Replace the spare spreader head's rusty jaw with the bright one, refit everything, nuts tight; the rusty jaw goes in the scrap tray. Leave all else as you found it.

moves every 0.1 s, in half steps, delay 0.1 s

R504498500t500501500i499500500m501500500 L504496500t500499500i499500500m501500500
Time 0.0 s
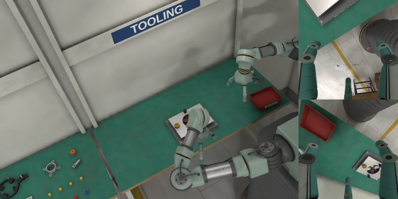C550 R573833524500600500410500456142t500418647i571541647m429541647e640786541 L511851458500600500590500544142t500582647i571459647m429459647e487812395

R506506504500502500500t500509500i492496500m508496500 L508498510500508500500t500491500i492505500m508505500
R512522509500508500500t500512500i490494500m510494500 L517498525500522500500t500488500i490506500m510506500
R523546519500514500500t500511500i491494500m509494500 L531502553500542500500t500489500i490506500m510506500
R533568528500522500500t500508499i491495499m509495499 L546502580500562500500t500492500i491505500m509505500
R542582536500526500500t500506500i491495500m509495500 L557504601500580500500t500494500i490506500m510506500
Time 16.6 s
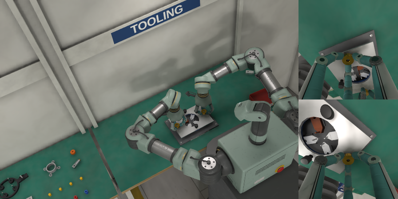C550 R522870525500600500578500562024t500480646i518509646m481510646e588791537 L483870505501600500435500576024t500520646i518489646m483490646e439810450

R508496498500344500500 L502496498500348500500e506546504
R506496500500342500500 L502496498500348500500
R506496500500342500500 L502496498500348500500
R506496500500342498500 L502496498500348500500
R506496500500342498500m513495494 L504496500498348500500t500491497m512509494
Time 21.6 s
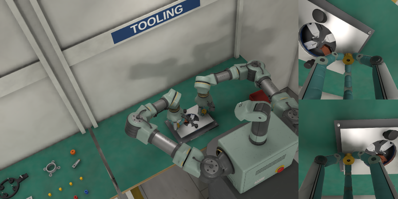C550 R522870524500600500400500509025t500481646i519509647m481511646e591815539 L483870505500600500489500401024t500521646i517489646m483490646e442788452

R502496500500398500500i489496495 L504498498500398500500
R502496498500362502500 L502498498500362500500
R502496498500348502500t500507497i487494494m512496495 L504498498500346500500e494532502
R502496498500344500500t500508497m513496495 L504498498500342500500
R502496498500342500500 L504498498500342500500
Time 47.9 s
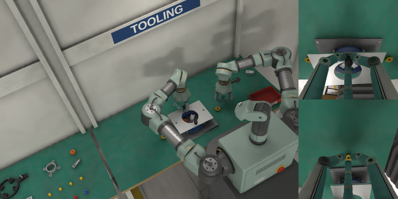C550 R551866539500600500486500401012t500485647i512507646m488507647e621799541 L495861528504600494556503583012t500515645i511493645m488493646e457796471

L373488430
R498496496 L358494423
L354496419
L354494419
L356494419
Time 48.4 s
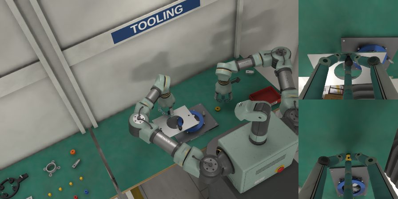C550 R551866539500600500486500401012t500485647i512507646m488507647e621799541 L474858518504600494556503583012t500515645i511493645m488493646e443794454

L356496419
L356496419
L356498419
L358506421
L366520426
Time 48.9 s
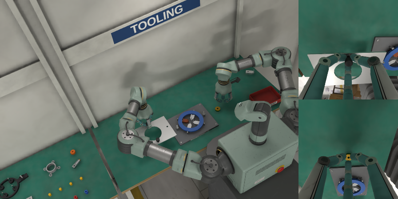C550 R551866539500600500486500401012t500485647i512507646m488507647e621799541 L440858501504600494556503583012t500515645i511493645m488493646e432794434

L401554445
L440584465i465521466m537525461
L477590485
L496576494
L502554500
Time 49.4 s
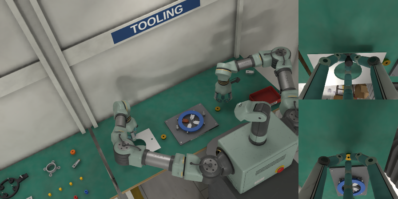C550 R550866538500600500486500401012t500485647i512507646m488507647e621799541 L420870491504600494556503583011t500515645i511493645m488493646e428800426

L504538498
L504524498506500504500
L504512498512500507500
L504502496512500507500
hold
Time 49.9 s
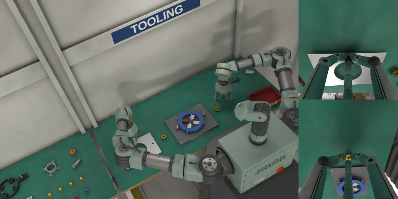C550 R551866539500600500486500401012t500485647i512507646m488507647e621799541 L420879491503600495556502583011t500515645i511493645m489493646e428805424

hold
hold
hold
L502498500500500502500t500483490i479512486m521515484
Lt500499500i499500500m501500500
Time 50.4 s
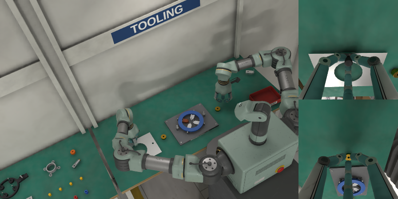C550 R551866539500600500486500401012t500485647i512507646m488507647e621799541 L420880491501600500556499583011t500515645i511493645m489493645e427806422

Lt500502500i501499500m499499500
Lt500502500i502499500m498499500
Lt500503499i502499499m498499499
Lt500504500i504498500m495497500
Lt500505500i505497500m494497500
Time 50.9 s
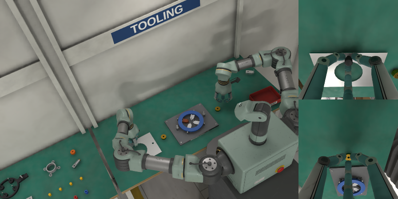C550 R551866539500600500486500401012t500485647i512507646m488507647e621799541 L420880491500600500556500583018t500518646i514491646m486491646e427806422

Lt500503501i504498501
L504486498
L504464498
L502444498i501500500
L502436500
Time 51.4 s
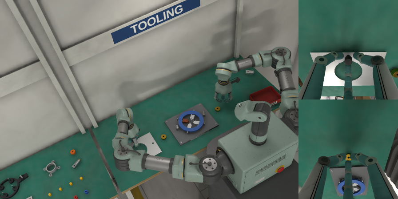C550 R551866539500600500486500401012t500485647i512507646m488507647e621799541 L420879491500600500556500583029t500523646i519489646m480488646e427805422

L502446500
hold
hold
L502494498
hold
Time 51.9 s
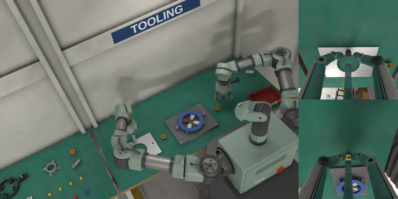C550 R551866539500600500486500401012t500485647i512507646m488507647e621799541 L420870491500600500556500583029t500523646i520489646m480488646e427801421

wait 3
L504496500
hold
hold
L504496500t500505502i504497502m496498502
Lt500527505i523486505m477487505
Lt500558499i551470499m449471499
Lt500572484i565462485m437463486
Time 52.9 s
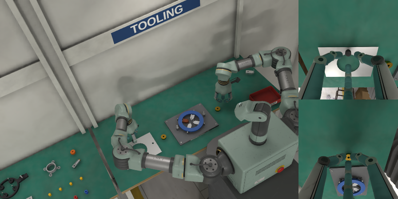C550 R551866539500600500486500401012t500485647i512507646m488507647e621799541 L420869491500600500556500583043t500530649i525485649m475485649e427801421

Lt500559476i555468477m445468477
Lt500531482
Lt500511491
hold
Lt500506494
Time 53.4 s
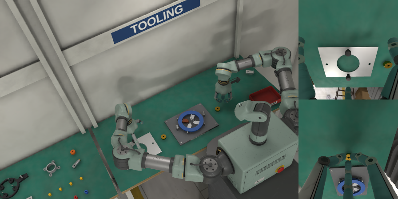C550 R551866539500600500486500401012t500485647i512507646m488507647e621799541 L421869491500600500556500583142t500603633i594445630m406446630e427801421

Lt500503497i501500499
hold
L514494501t500492507i492505506m508505506
L532490508t500488509i489507508m511507508
L563484519t500489508i489506508m511507508
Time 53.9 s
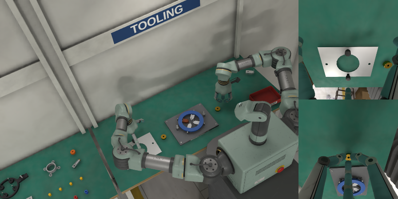C550 R551866539500600500486500401012t500485647i512507646m488507647e621799541 L421869491500600500556500583142t500605631i592447632m408447632e427801421

L595478530t500487509i490506507m510506507
L624476536t500489508i494503505m507504506
L642476543t500492506i495503504m504502504
L652482547t500497502i496502503m504502503
L656488547t500502499i499501501m502501501
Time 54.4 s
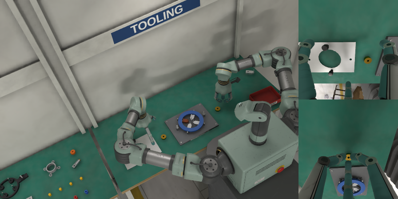C550 R551866539500600500486500401012t500485647i512507646m488507647e621799541 L442866498500600500556500583142t500589643i580454640m420454641e429799427

L656494547t500494502i489506506m512507506
L656498547t500499501i497501502m502501502
L656498547t500493503i489506505m511506505
L656498547t500502499i502499499m497498499
L652496545
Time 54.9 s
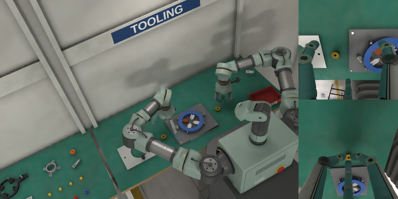C550 R551866539500600500486500401012t500485647i512507646m488507647e621799541 L474865507500600500556500583142t500585645i571458645m429459646e436799445

L642498543
L622498536
L593498528
L561498517
L532498506
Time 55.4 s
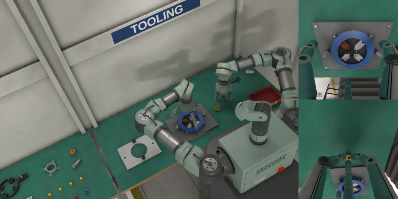C550 R551866539500600500486500401012t500485647i512507646m488507647e621799541 L500865514500600500556500583142t500588643i575456643m424456644e450799464

hold
hold
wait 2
L500496498500498500500
L498506498
L496522498
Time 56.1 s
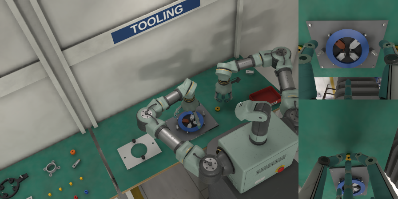C550 R551866539500600500486500401012t500485647i512507646m488507647e621799541 L503865515500600500556500583142t500588643i575456643m424456644e452800467

L496540496
L496550496
L498548496
L498542496
L500528498
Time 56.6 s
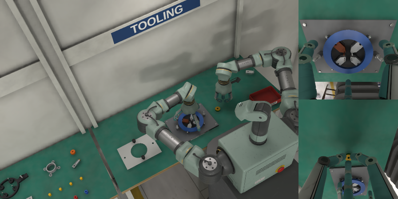C550 R551866539500600500486500401012t500485647i512507646m488507647e621799541 L502873515500600500555500584142t500588643i575456643m424456644e452804467

hold
hold
L500500498
Lt500491504i494504503m509505503
Lt500488504i491505503m511506503
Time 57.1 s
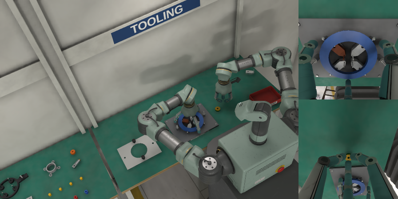C550 R551866539500600500486500401012t500485647i512507646m488507647e621799541 L502877515500600500555500584142t500588643i575456643m424456644e452807467

hold
Lt500498500i496502502m502502501
Lt500496502i485509505m515509505
Lt500484505i470518506m530518506
Lt500474505i460523503m541524503
L502498498t500473505m539523503
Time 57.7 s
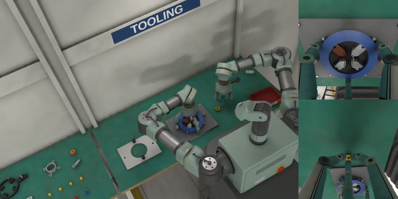C550 R551866539500600500486500401012t500485647i512507646m488507647e621799541 L502877515500600500555500584139t500580647i567462647m434462647e452807467

hold
Li463521503
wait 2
L500488498
L500474498m538524502
L500452498
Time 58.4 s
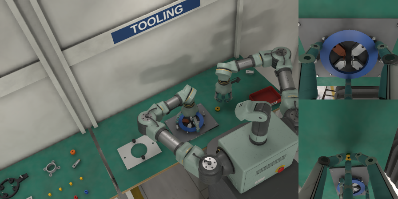C550 R551866539500600500486500401012t500485647i512507646m488507647e621799541 L502876515500600500555500584137t500579647i566463648m434462648e452807467

L494434494
L461438478
R498498496 L422450458
R481496489 L385472437
R459496478 L366486426
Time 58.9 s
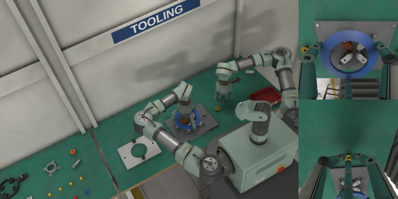C550 R551866539499600500486500401012t500485647i512507646m488507647e621799541 L495866511500600500555500583137t500579647i565463648m434463648e448800462

R428494463 L360494422t500472505i464521503m537524503
R404494450 L358496423
R381494440 L360496422
R369494434 L360496424
R363494430 L368496426i465521502m537525502
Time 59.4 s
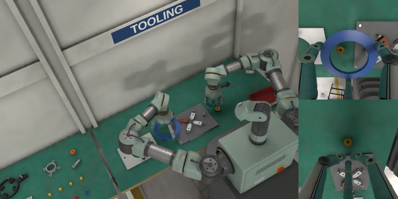C550 R536865532500600500486500401012t500485647i512507646m488507647e606800541 L469865498500600500555500583137t500580647i565463648m434463648e433798438

R363492430 L381496434
R371494434 L405496446
R385494441 L432496461
R410494454 L463496478
R434494467
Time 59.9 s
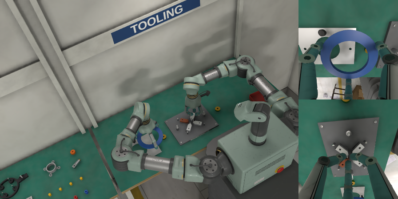C550 R506865518500600500486500401012t500485647i512507646m488507647e577800534 L444865486501600500555500583137t500580647i565463648m434463647e427798419

R463496480
Lt499471505i466522503
hold
Lt499471505m537526503
hold
hold
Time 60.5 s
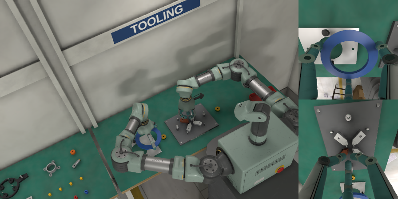C550 R499864515500600500486500401012t500485647i512507646m488507647e568800530 L443865485500600500555500584137t500580647i565464648m434464648e427798417

Lt499472505i467522503m536526502
hold
R506496502 Lt499471505
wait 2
Lt499471505m536526502
Lt499471505i468522503
Lt499471505
Lt499471505
R502508498500502500500 Lt499471505
R500526498502504500500 Lt499471505
